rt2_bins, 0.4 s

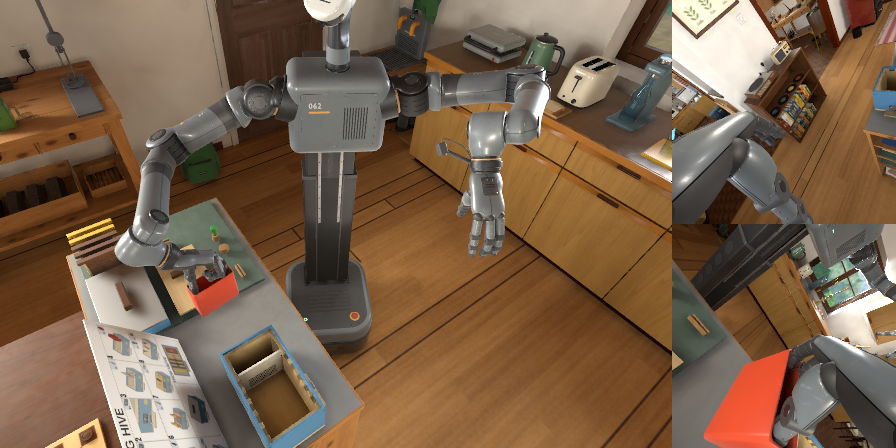R 499 -355 222, 26 26 -93, -53 84 9, 49, tips 14 -3 124, 27 83 125, 6 44 75, -13 40 66. L 557 252 443, 0 0 -100, -100 0 0, 96, tips 17 13 122, 29 -106 123, 6 -107 125, -18 -107 121. Base. Camera 1123 -123 1088, -68 9 -73, 9 99 3

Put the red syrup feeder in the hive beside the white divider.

0 191 170 138 130 129 113 80 128 128 128 128 128 128 128 128 128 128 128 128 128 128 128 128 128 128 0 128 128 128 128 128 128 128 128 128 128 128 128 128 128 128
